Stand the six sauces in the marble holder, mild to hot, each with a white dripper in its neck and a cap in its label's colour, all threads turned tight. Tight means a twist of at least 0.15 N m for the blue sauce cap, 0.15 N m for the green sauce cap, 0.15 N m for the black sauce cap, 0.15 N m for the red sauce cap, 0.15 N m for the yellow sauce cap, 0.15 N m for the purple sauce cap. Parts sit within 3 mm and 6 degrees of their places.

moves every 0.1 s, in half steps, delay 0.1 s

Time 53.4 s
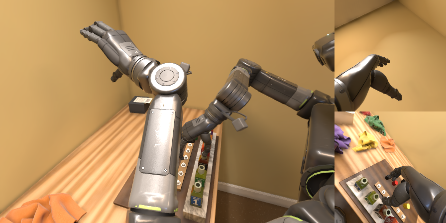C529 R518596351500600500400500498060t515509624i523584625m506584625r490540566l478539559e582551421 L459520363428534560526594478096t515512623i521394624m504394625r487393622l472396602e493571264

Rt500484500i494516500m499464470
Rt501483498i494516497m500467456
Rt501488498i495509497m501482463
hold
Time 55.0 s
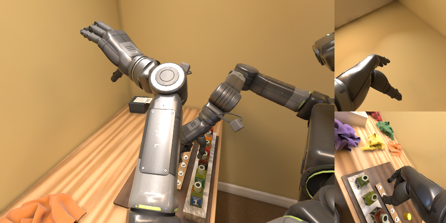C529 R516600351501600501402501480033t515513624i515579626m506544574r490540566l478539559e583558423 L459520363428534560526594478096t515512623i521394624m504394625r487393622l472396602e493571264

R487530506501472502500t500509500i500494500
R488532503500472500500t500500499i500496499
R488532503500472500500t501508498i502488497m500500498r500500499l501500499
R490530503500474500500t500503500i500498500m501500500r501500500l501500501
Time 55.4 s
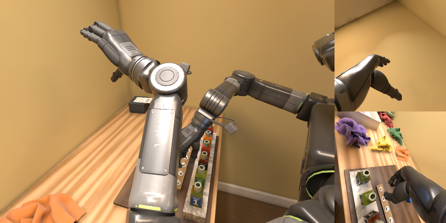C529 R512608352501600501409501458016t515524624i515567625m506544574r490540566l478539559e582565425 L459520363428534560526594478096t515512623i521394624m504394625r487393622l472396602e493571264

R490532503498476501500t500502501m500500501r500500501e498528501
R490534503498476501500t500498501i499503501m500500501r500500501
R490534503501476502500t500509498i501492498m500500499r500500498l500500499
R490534503500476500500t500502500i500501500m499500500r500500499l500499500
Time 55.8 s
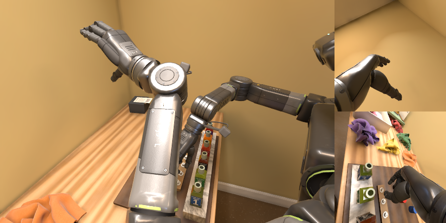C529 R510615353501600500418501442012t515526624i515564625m506544574r490540566l479539560e582571425 L459520363428534560526594478096t515512623i521394624m504394625r487393622l472396602e493571264

R490532503500478500500m500500501
R494524501498484501500m500500501r500500501
R498518501500490500500
R501514502501494502500
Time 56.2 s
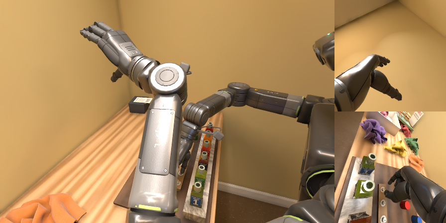C529 R507622353501600500428501430010t515529624i516564625m506544575r490540566l479539560e580578424 L459520363428534560526594478096t515512623i521394624m504394625r487393622l472396602e493571264

R502516499501496502500l500501500
R500516500500496500500
R500514500500494500500
R501508502
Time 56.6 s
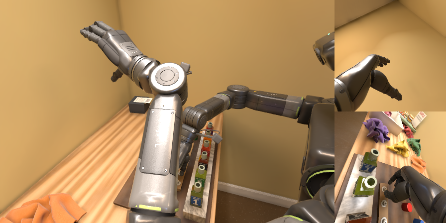C529 R507626353500600501431501428010t515528624i516565625m506544575r490540566l479539560e580581424 L459520363428534560526594478096t515512623i521394624m504394625r487393622l472396602e493571264

hold
hold
R503498501
hold
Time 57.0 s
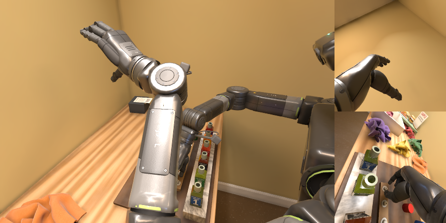C529 R507627354500600501432501426010t515528624i516565625m506544575r490540566l479539560e580582424 L459520363428534560526594478096t515512623i521394624m504394625r487393622l472396602e493571264

hold
hold
R503506501
R503516501
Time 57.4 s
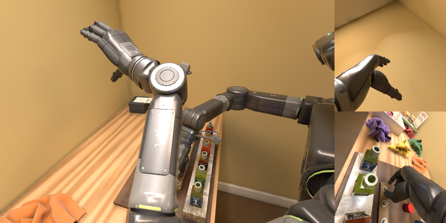C529 R507627354500600501432501426010t515528624i516565625m506544575r490540566l479539560e580582424 L459520363428534560526594478096t515512623i521394624m504394625r487393622l472396602e493571264

R503520501
R503516501t500503500i500498500
R503510501t500504499m500500499l500500499
R503504501t500507498i500494498m500500497r500500497l500500497
